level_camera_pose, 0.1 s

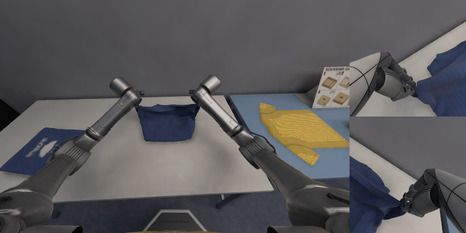R 155 507 601, 0 100 1, 5 -1 100, 0, tips 17 43 135, 25 55 136, 5 53 136, -11 51 131. L -245 508 583, 0 100 1, 17 1 -99, 0, tips 17 -43 135, 27 -55 136, 4 -53 135, -12 -51 131. Base. Head 0 46. Camera 646, 0 72 69, 100 0 0
R539627400500600501505499600000t500500500i500500500m500500500r500500500 L439627396500600501517501401000t500500500i500500500m500500500r500500500 B500500500 E500500

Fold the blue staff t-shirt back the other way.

R540621395500600500497500600000t505541478i495476488m501487492 L438621390500600500510500401000t506459479i492524488m501509494
